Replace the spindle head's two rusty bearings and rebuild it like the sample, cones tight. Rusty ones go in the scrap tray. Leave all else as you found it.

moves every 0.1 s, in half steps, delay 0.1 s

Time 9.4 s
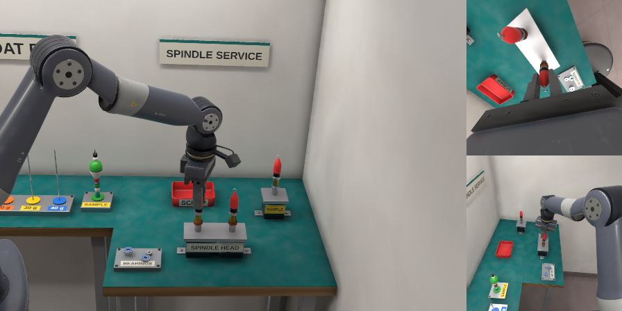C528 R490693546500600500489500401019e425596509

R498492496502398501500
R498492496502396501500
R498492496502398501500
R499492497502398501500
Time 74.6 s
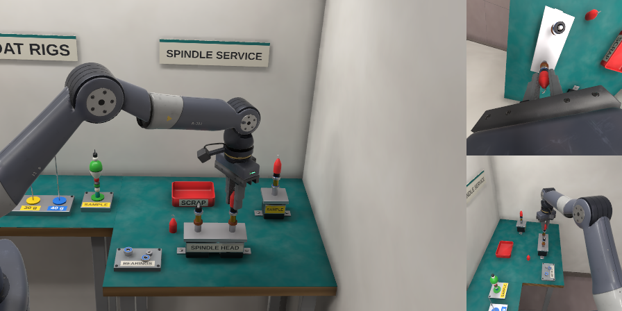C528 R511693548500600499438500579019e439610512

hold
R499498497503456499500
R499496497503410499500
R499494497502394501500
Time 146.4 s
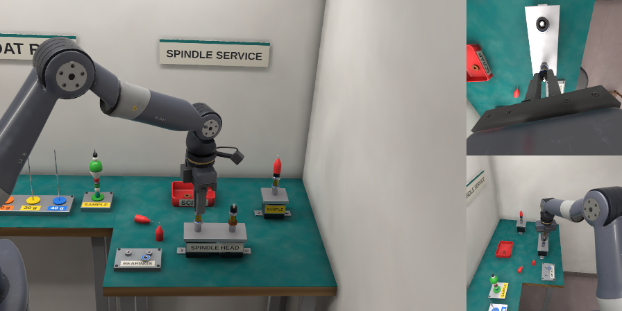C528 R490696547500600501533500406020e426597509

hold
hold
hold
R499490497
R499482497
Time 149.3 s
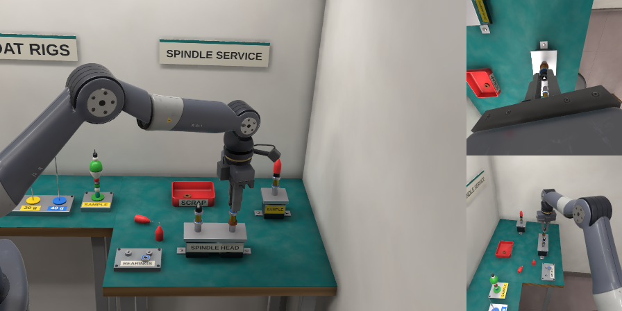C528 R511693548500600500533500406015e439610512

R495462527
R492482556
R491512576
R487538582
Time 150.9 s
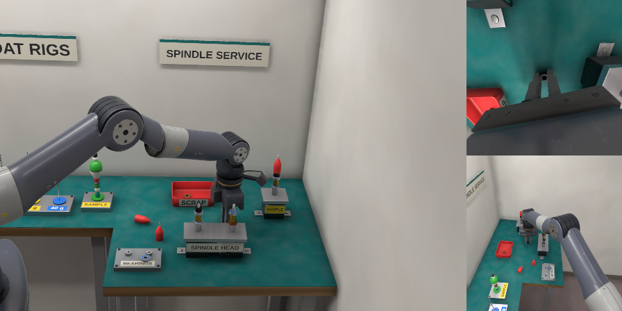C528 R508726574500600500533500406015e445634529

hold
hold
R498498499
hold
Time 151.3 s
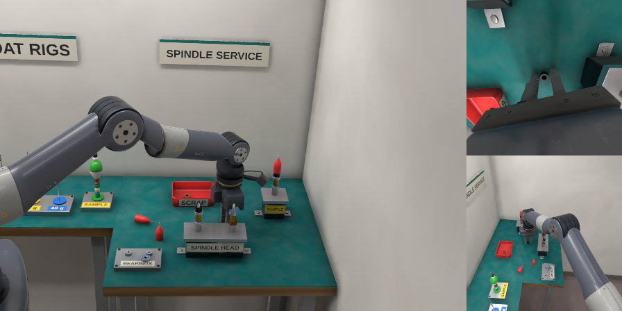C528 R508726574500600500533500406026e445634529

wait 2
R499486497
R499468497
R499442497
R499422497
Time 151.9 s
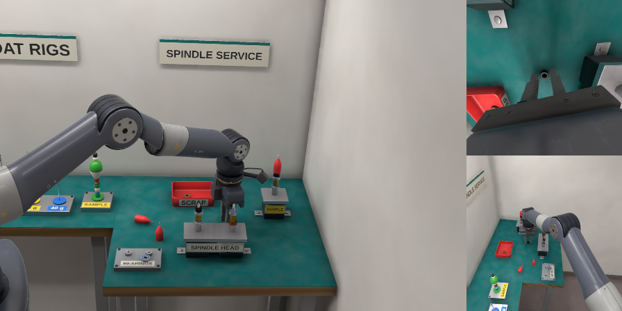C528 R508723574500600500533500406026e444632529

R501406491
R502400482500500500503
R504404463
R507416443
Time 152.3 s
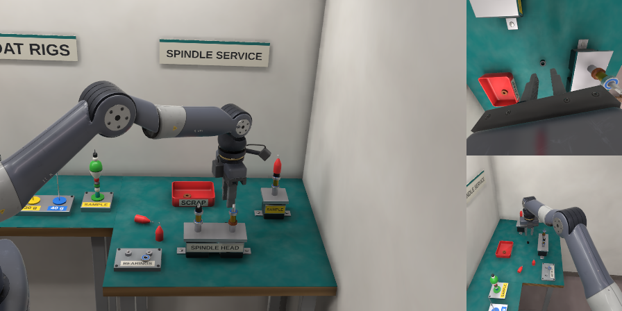C528 R509704572500600500533500406029e441623526

R508430425
R509448416500500500504
R510476419
R508504430
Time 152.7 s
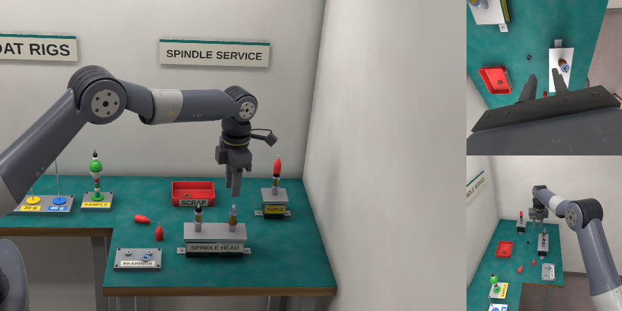C528 R510689557500600500533500406033e439612516

R505530458
R501540484
R497540498
R498530499
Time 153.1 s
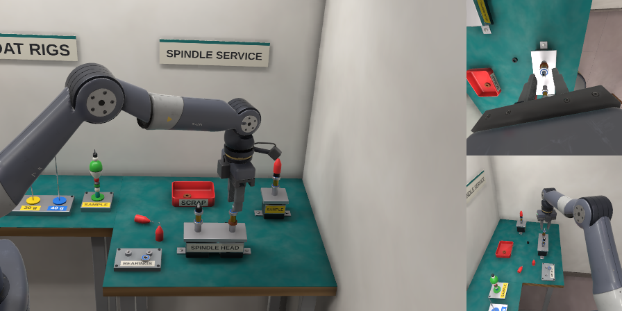C528 R512694548500600500533500406033e440610512

R498520499
R498512499
hold
R498500499
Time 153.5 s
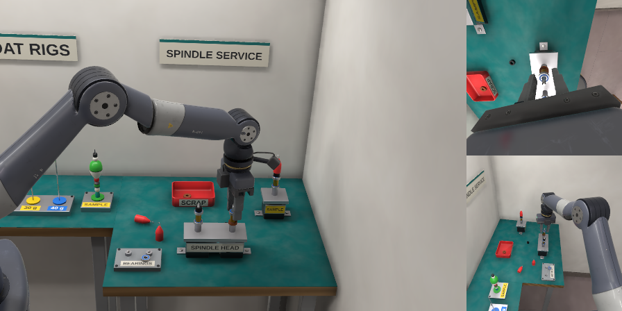C528 R512699548500600500533500406033e441612513

R498498499500500500477
hold
hold
hold
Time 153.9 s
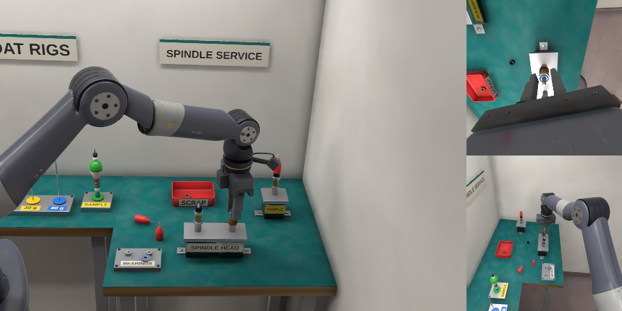C528 R512699548500600500533500406024e441612513

hold
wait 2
R499490497
R499484497
R499482497
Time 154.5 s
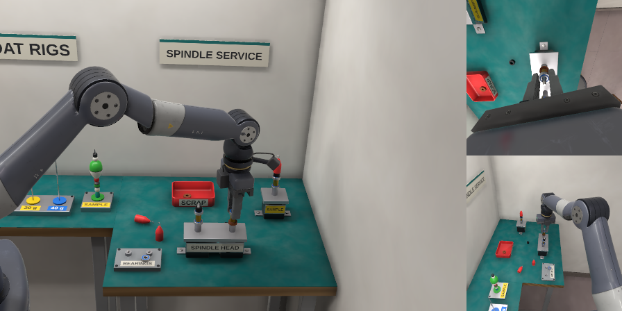C528 R512699548500600500533500406020e440612513

hold
hold
hold
R498480499
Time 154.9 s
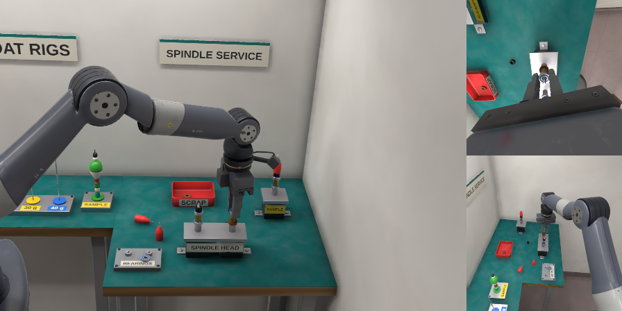C528 R512699548500600500533500406020e440612512

R498472499
R499466497
R499458497
R498458499
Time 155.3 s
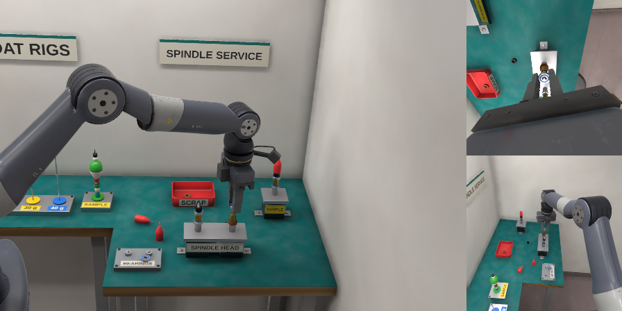C528 R512693548500600500533500406020e439610512

R496476502
R485488521
R471494543
R458512564
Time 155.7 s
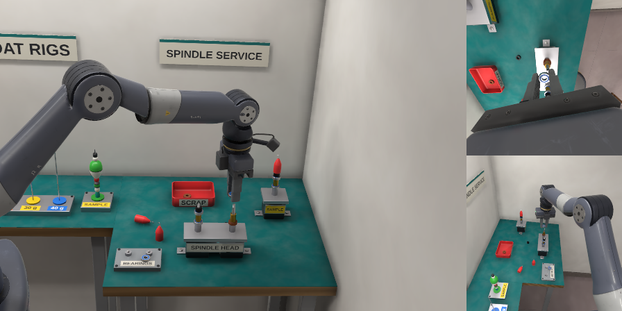C528 R510688551500600500533500406020e438609512

R453536572
R458560568
R465574556
R474586538
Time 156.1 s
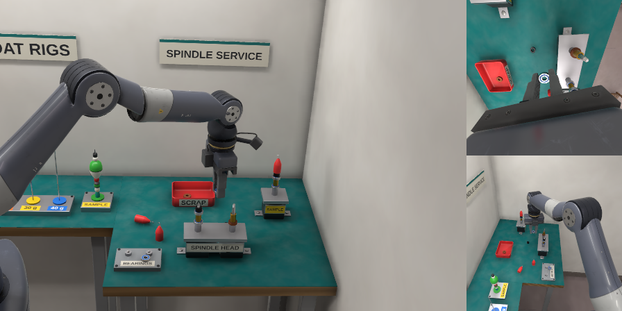C528 R501698566500600500533500406020e435611520

R482592522
R489592510
R494584501
R499564497
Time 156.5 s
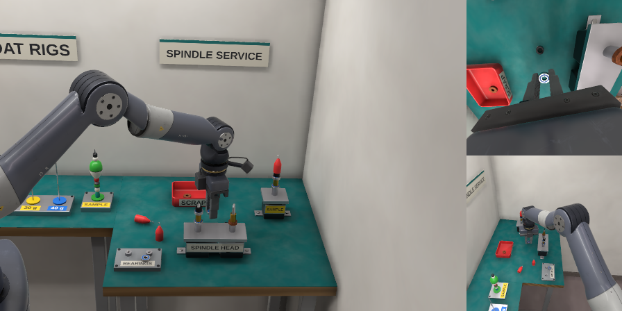C528 R498718571500600500533500406020e438619526

R499538497
R499522497
R499512497
hold
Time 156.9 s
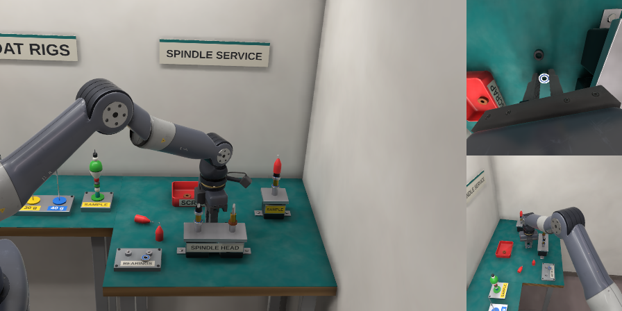C528 R498727571500600500533500406020e440624528

R499498497500500500511
hold
hold
hold
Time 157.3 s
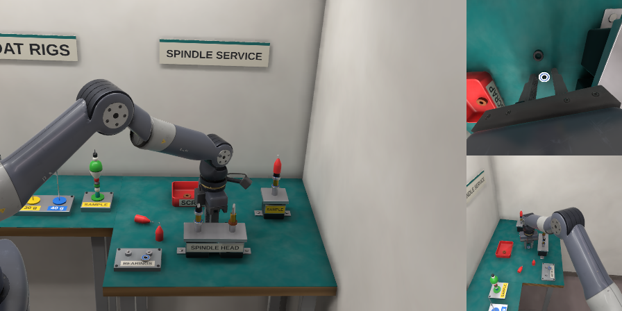C528 R498727571500600500533500406031e440625528

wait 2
R498486499
R498470499
R501444498
R499422497
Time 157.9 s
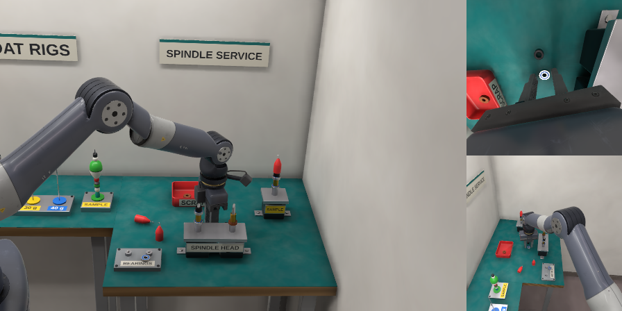C528 R498724571500600500533500406031e439623528

R502404492
R508400484
R520402468
R528410451500500500496
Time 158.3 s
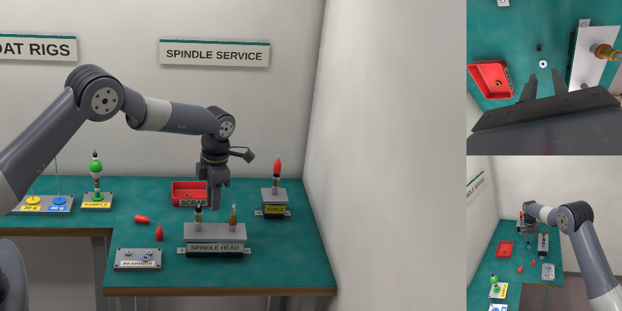C528 R499705570500600500533500406031e436614524

R537428436
R543446423
R542476425
R535504435
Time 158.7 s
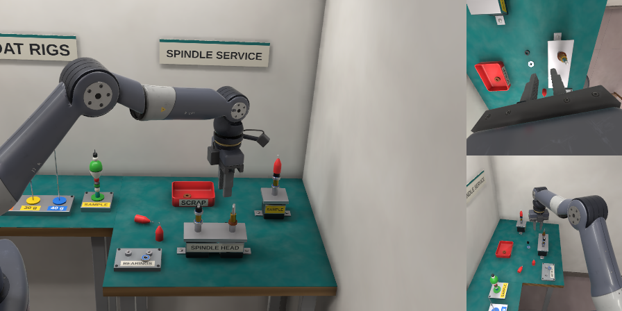C528 R507689557500600500533500406027e436609515

R519536462
R506554487
R498554499
R498542499
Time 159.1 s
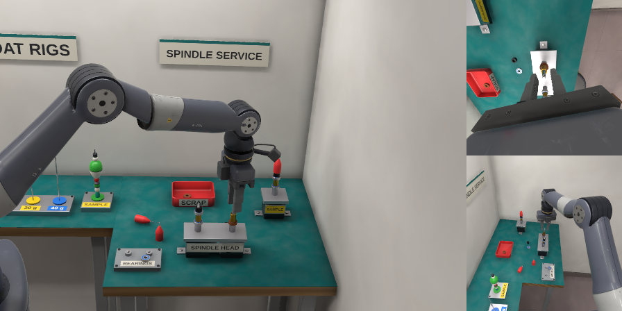C528 R512695548500600500533500406027e440611512

R497526498
R498514499
hold
hold
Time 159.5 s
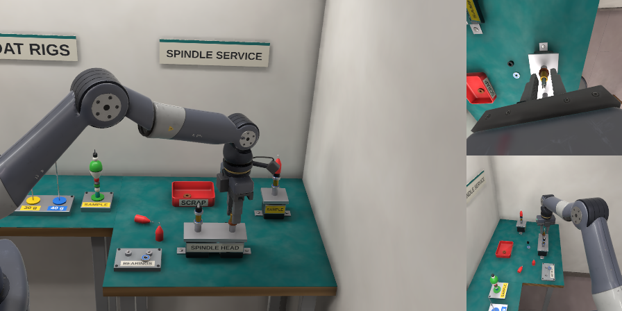C528 R512702548500600500533500406027e441613513

R498498499500500500473
hold
hold
hold
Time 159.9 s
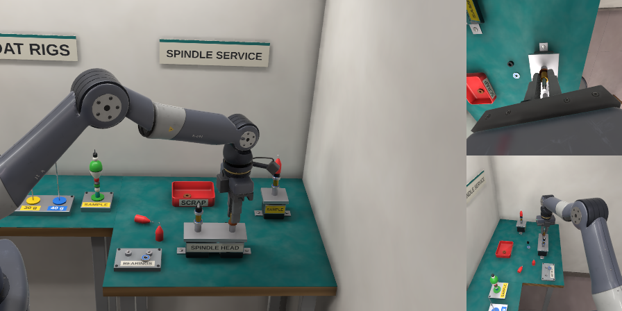C528 R512702548500600500533500406014e441613513

hold
hold
R499490497
R499480497
R498466499
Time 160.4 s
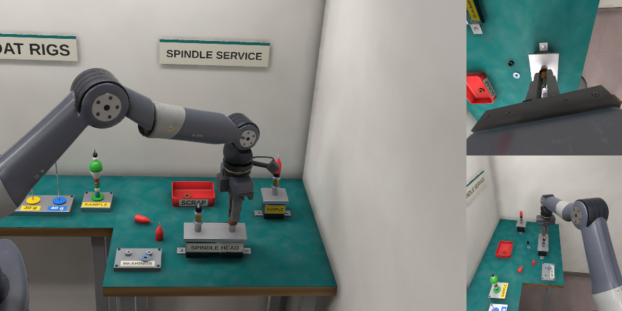C528 R512701548500600500533500406013e441613513

R498452499
R498440499
R496436500
R479452515
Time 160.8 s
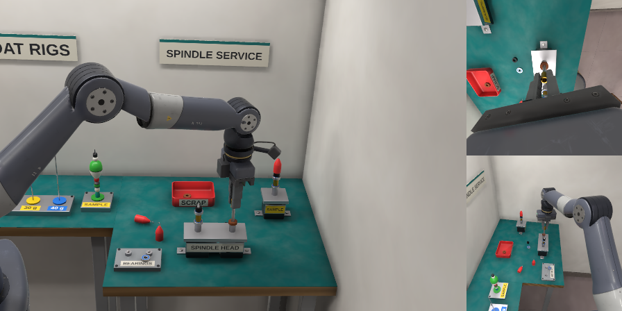C528 R512691548500600500533500406013e439610512

R457472532
R439498545
R432518550
R434536551
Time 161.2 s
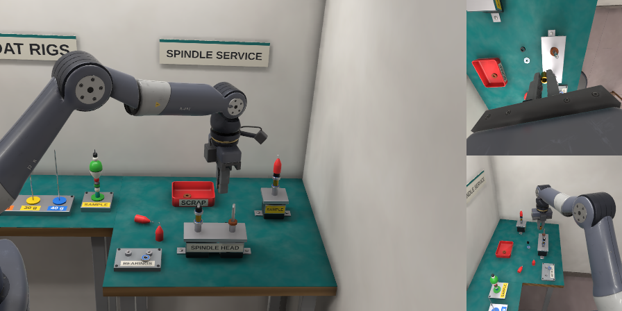C528 R502687556500600500533500406013e433605514

R436548547
R444560541
R453568534
R464578525
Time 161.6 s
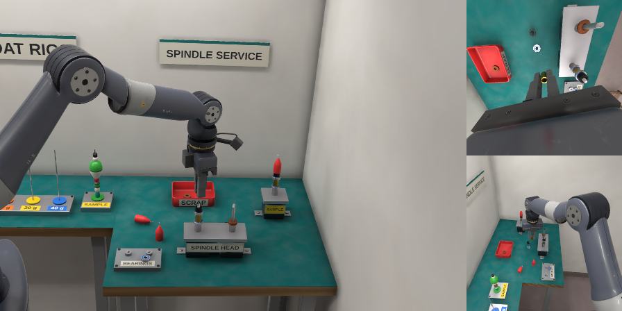C528 R489699566500600500533500406013e428604519

R474582515
R486580508
R492574502
R496558500
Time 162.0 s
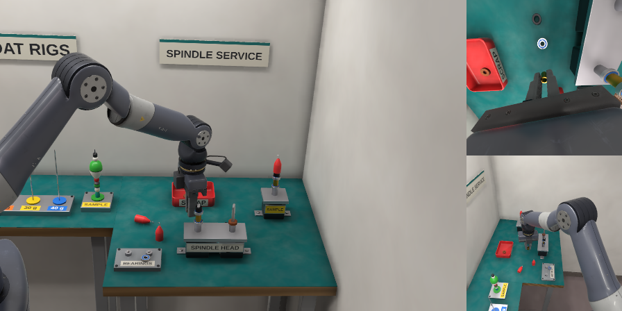C528 R484717570500600500533500406013e430610525

R498540499
R499522497
R499512497
hold
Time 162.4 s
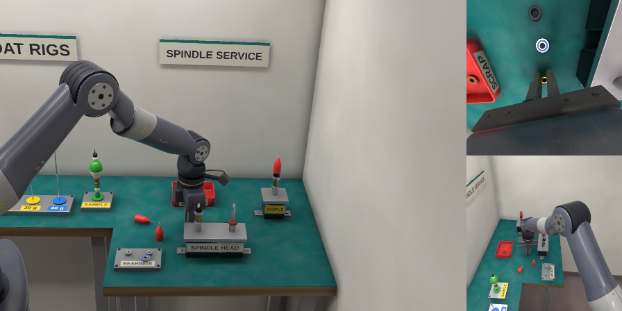C528 R484725570500600500533500406013e433615528

R499498497500500500511
hold
hold
R498498499
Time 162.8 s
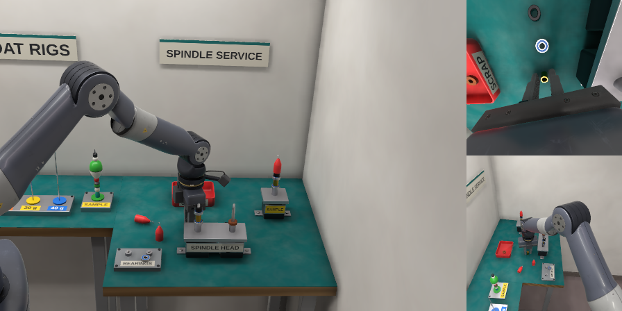C528 R484726570500600500533500406024e433615528

hold
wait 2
R499494497
R499486497
R499474497
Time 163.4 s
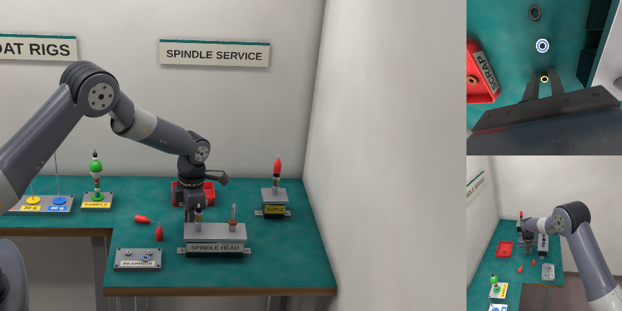C528 R484725570500600500533500406024e433615528

R499462497
R503436495
R510412492
R520402482
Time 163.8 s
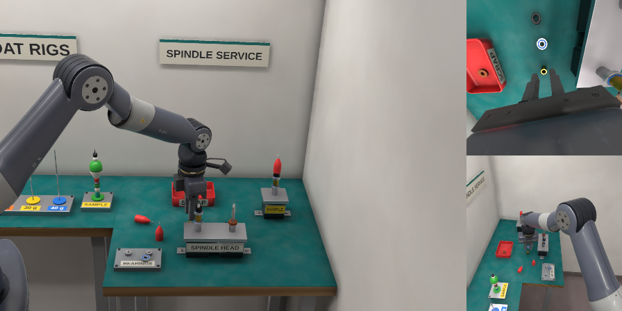C528 R485714569500600500533500406024e431610525

R531404472500500500504
R548414459
R562426449500500500504
R571446442
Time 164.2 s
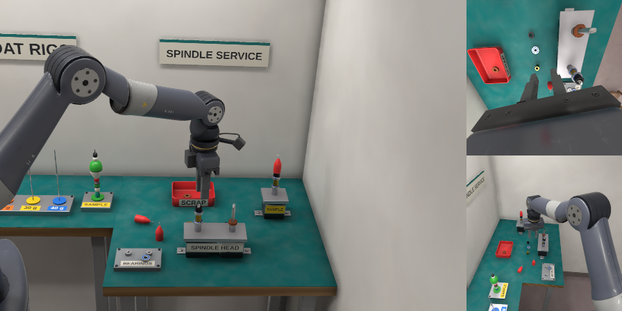C528 R493694562500600500533500406031e429604519

R575462438
R571488442
R558510451
R532534471
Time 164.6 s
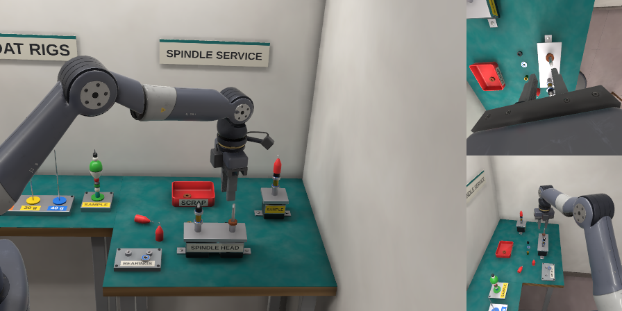C528 R509688550500600500533500406032e436607513

R508550491501500498503
R498558499
R498556499
R497548498
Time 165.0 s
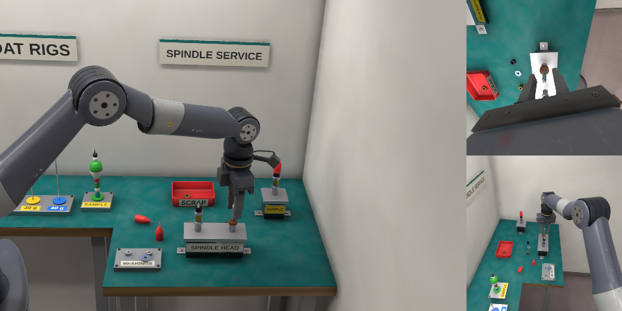C528 R512700548500600500533500406035e440612512

R498536499
R498522499500500500500
R498512499
hold
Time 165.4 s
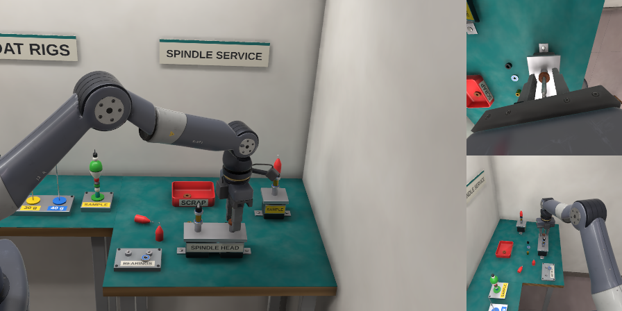C528 R512707548500600500533500406035e442615513

hold
R498498499500500500475
hold
hold
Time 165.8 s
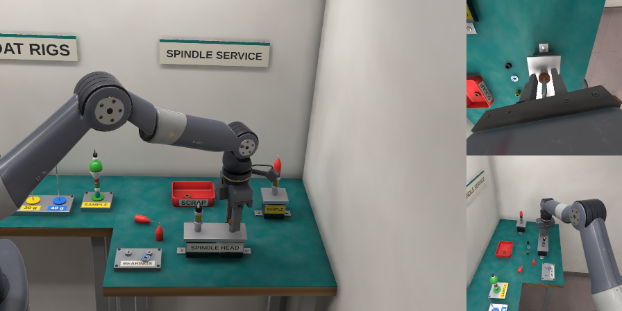C528 R512707548500600500533500406026e442615514

R499498497
R499496497
R499490497
R499482497
hold
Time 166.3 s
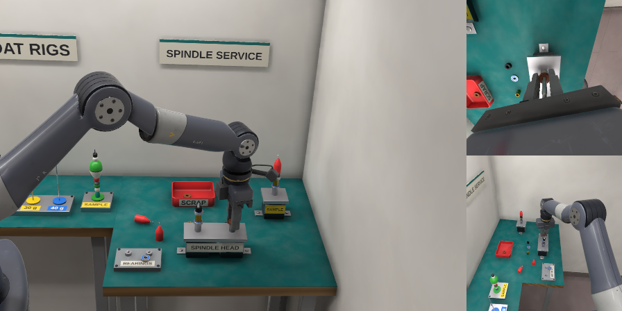C528 R512707548500600500533500406020e442615514

hold
R499480497501454498500
R499478497501408498500
R499478497500392500500
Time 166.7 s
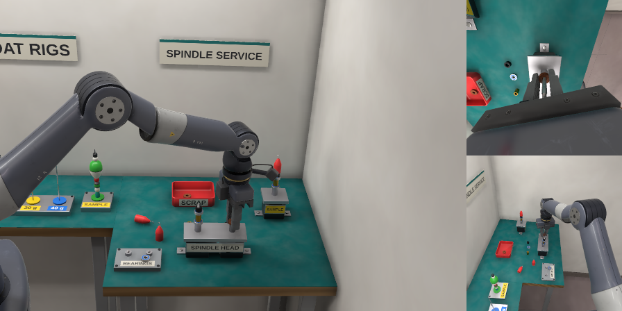C528 R512707548500600500555500416020e442614513

R499480497500392500500
R499480497501390498500
R499482497501388498500
R499482497500390500500
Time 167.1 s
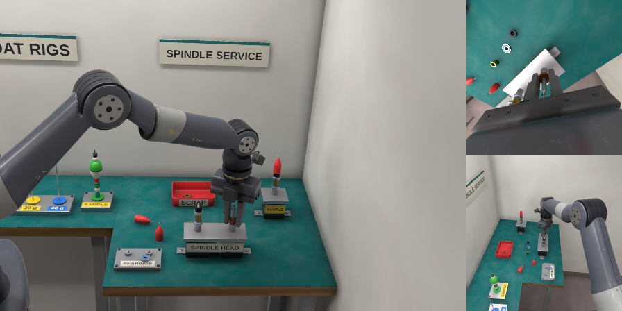C528 R511706548500600500596500473020e442614513

R501482498500388500500
R501482498500390500500
R501484498501388498500
R501484498503388499500
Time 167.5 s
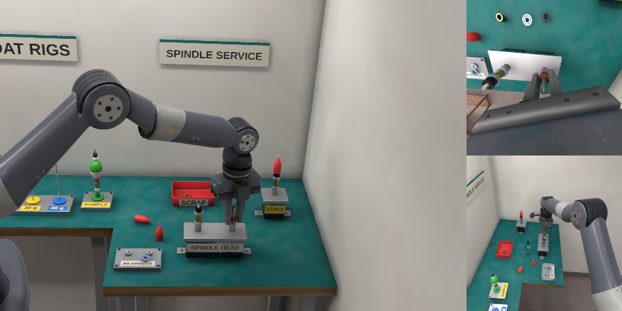C528 R511704548500600500585500553020e442614513

R502484497503404499500
R502484497501484498500
R502484497498564499500
R501482498498604499500
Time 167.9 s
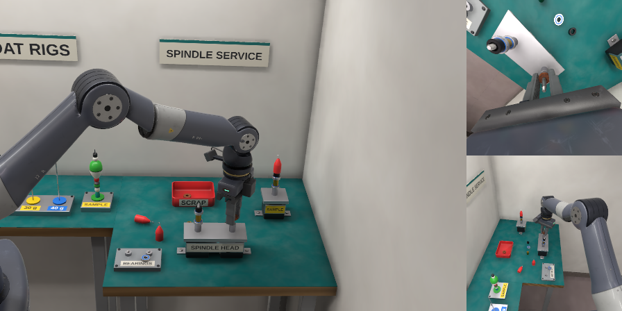C528 R511704548499600501545500589020e441613513

R501482498498612499500
R501482498499612497500
R501482498499612497500
R501484498500612500500
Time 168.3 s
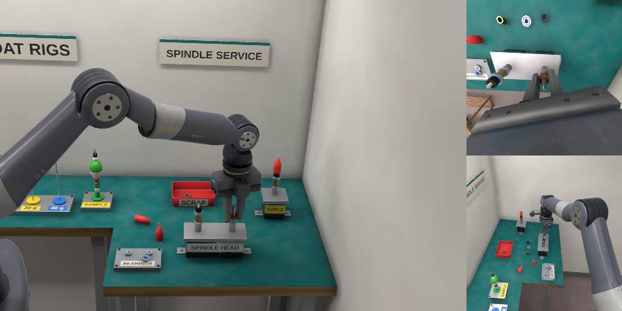C528 R511703548500600500595500531020e441613513

R499484497500612500500
R499484497500614500500
R499484497500614500500
R499484497498610499500
